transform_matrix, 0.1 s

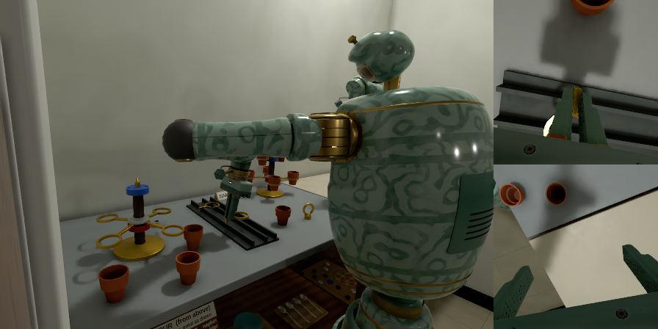R 453 -298 317, 1 0 -100, 100 0 1, 110. L 379 329 74, 0 20 -98, 99 10 2, 9. Base. Camera -361 701 408, 85 -49 -20, -49 -87 4
right matrix: -0.002 1.000 0.009 0.453 1.000 0.002 0.000 -0.298 -0.001 0.009 -1.000 0.317; gripper: 0.110
left matrix: -0.106 0.994 -0.004 0.379 0.974 0.104 0.202 0.329 0.201 0.018 -0.979 0.074; gripper: 0.009
base: 0.000 0.000 0.000

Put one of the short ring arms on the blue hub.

right matrix: -0.002 1.000 0.009 0.453 1.000 0.002 -0.001 -0.298 -0.001 0.009 -1.000 0.317
left matrix: -0.085 0.996 0.001 0.386 0.976 0.083 0.202 0.370 0.201 0.018 -0.979 0.111; gripper: 0.000
